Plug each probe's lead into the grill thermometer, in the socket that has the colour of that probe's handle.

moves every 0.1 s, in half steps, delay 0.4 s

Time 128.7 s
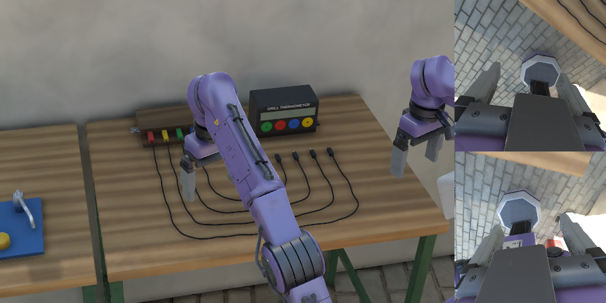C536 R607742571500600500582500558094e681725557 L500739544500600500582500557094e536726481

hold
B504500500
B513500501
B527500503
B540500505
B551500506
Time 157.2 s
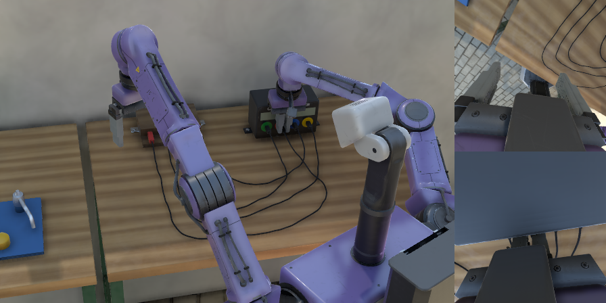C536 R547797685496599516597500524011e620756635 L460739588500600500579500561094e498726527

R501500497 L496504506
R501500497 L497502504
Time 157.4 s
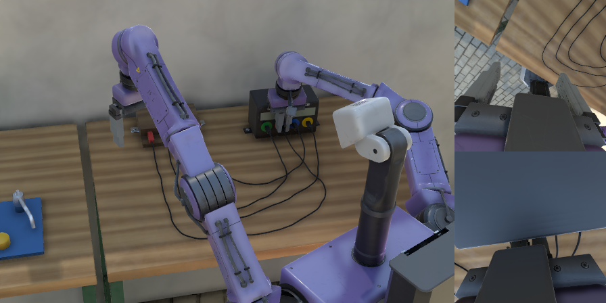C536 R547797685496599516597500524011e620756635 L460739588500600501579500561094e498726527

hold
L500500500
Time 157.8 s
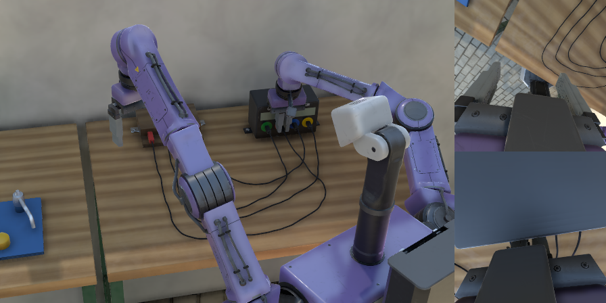C536 R547798685496598517597500524011e621755635 L459739589500600500579500561094e498726527

hold
R500500500
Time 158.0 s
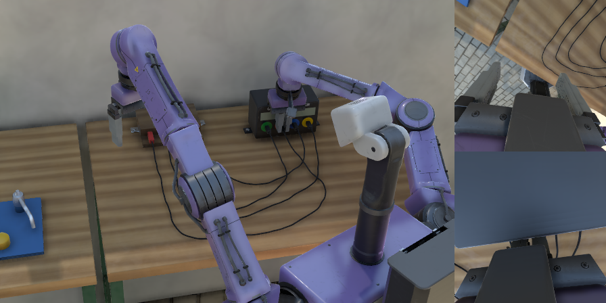C536 R547798685496598517597500524011e622755635 L459739589500600500579500561094e498726527

R500500500500500500511
hold
hold
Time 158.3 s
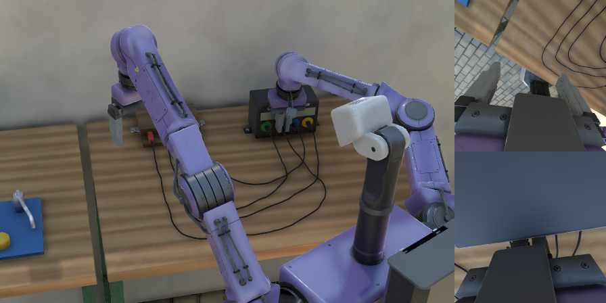C536 R547798685496598517597500524011e622755635 L459739589500600500579500561094e498726527

hold
R500496500
R502484495
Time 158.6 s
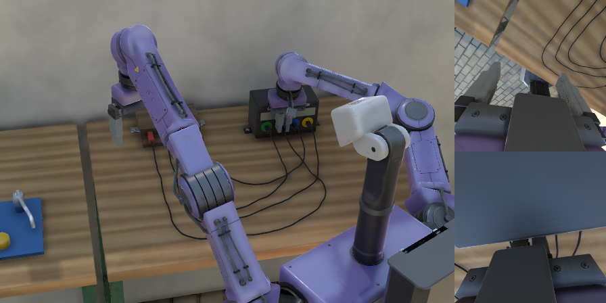C536 R547798685496598517597500524022e622755635 L459739589500600500579500561094e498726527

R503466488e503490496
R508442465e514478491
R513420445500500500540e523466484
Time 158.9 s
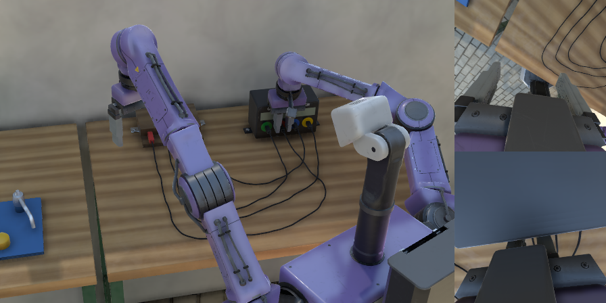C536 R547798685496598517597500524022e622755635 L459739589500600500579500561094e498726527

R518408427500500500540e532456478
R521406419500500500540e533452475
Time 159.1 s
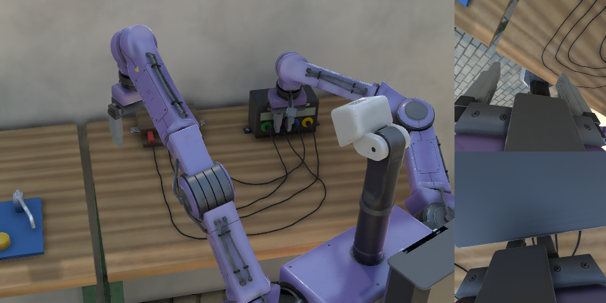C536 R547797685496598517597500524022e622755635 L459739589500600500579500561094e498726527

R520414422500500500532e528454475
R518426431e522460476
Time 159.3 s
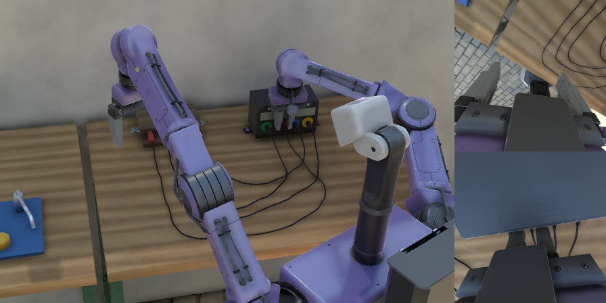C536 R547792682496598517597500524022e623753634 L459739589500600500579500561094e498726527

R511450455
hold
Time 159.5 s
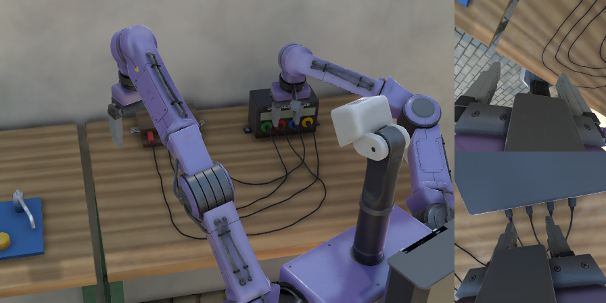C536 R549784676496598518597500524073e626749632 L459739589500600500579500561094e498726527

hold
hold
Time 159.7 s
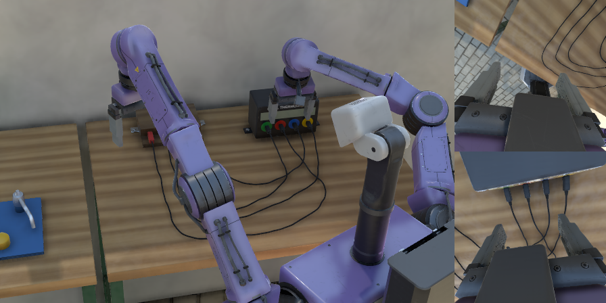C536 R550777670495598518597500524094e628745630 L459739589500600500579500561094e498726527

hold
hold
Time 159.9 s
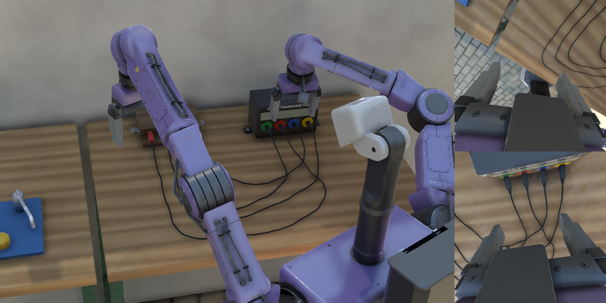C536 R551773666496598518597500524094e629744629 L459739589500600500579500561094e498726528

hold
hold
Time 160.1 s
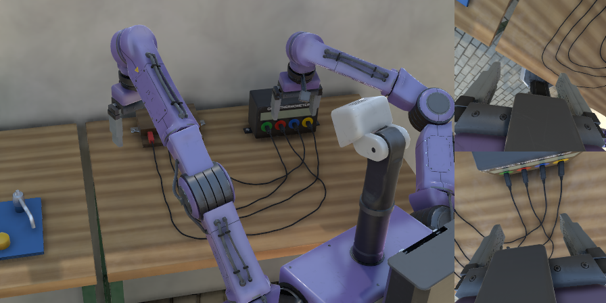C536 R552773666496598518597500524094e629744629 L459739589500600500579500561094e498726528

hold
hold
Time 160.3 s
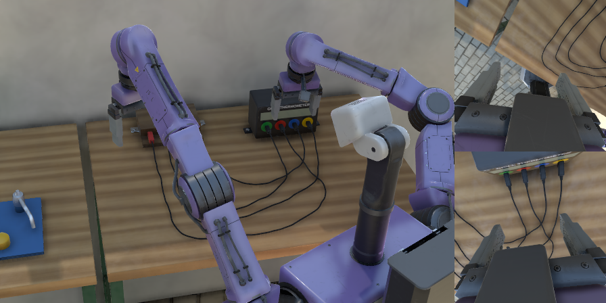C536 R552773666496598518597500524094e629744629 L459739589500600500579500561094e498726528

hold
hold
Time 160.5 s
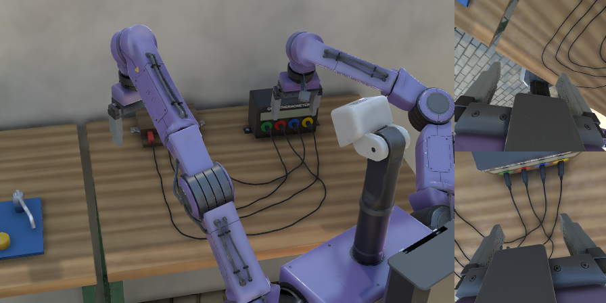C536 R552773666496598518597500524094e629744629 L459739589500600500579500561094e498726528

hold
hold
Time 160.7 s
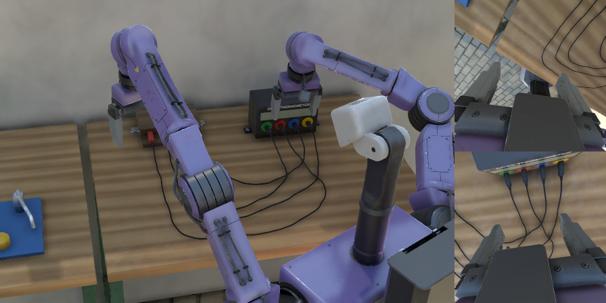C536 R552773666496598517597500524094e629744629 L459739589500600500579500561094e498726528

hold
hold
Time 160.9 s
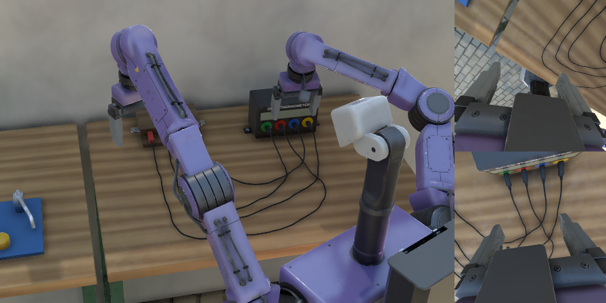C536 R552773666496598517597500524094e629744629 L459739589500600500579500561094e498726528

done
